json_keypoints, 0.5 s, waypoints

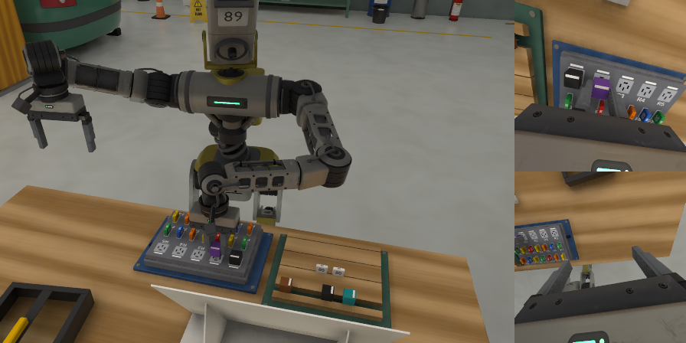R 400 -330 314, 0 0 -100, 0 -100 0, 110. L 450 29 76, 0 0 -100, -11 -99 0, 27. Base. Camera 1177 208 790, -83 -9 -55, -12 99 1
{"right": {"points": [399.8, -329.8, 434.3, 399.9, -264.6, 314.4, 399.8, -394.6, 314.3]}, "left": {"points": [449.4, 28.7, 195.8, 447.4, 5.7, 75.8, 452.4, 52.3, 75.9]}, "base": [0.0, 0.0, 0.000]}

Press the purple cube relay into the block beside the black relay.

{"right": {"points": [399.8, -329.9, 434.6, 399.9, -264.7, 314.7, 399.8, -394.7, 314.5]}, "left": {"points": [448.6, 28.4, 188.6, 447.0, 10.2, 68.5, 451.0, 47.1, 68.6]}}
